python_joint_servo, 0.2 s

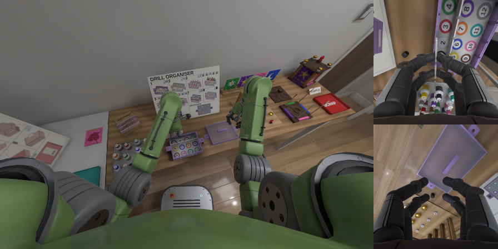R joints 11 -21 88 51 110 159 46, 469 -277 121, 0 0 -100, 61 79 0, 26, tips 18 -21 146, 18 21 147, -18 21 147, -18 -21 147. L joints -23 -34 96 48 55 -144 99, 423 63 92, 0 3 -100, -94 -34 -1, 0, tips 18 6 145, 18 -6 146, -18 -6 146, -18 6 146. Torso joints 672. Base. Camera 101 -2 704, 53 -1 -85, -2 -100 0
right.servo_j([0.200, -0.375, 1.533, 0.883, 1.918, 2.780, 0.809])
right.gripper.move(0.026)
right.move_thumb(0.018, -0.021, 0.146)
right.move_index(0.018, 0.021, 0.147)
right.move_middle(-0.018, 0.021, 0.147)
right.move_ring(-0.018, -0.021, 0.147)
left.servo_j([-0.397, -0.598, 1.681, 0.840, 0.957, -2.508, 1.725])
left.gripper.move(0.000)
left.move_thumb(0.018, 0.006, 0.145)
left.move_index(0.018, -0.006, 0.146)
left.move_middle(-0.018, -0.006, 0.146)
left.move_ring(-0.018, 0.006, 0.146)
torso.move(0.672)
base.move(0.000, 0.000, 0.000)

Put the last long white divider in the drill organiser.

right.servo_j([0.200, -0.375, 1.533, 0.885, 1.919, 2.780, 0.809])
right.move_thumb(0.018, -0.021, 0.147)
right.move_index(0.018, 0.022, 0.147)
right.move_middle(-0.018, 0.022, 0.147)
left.servo_j([-0.555, -0.608, 1.683, 0.844, 0.977, -2.517, 1.841])
left.move_thumb(0.018, -0.020, 0.128)
left.move_index(0.018, 0.031, 0.117)
left.move_middle(-0.018, 0.031, 0.119)
left.move_ring(-0.018, -0.032, 0.118)
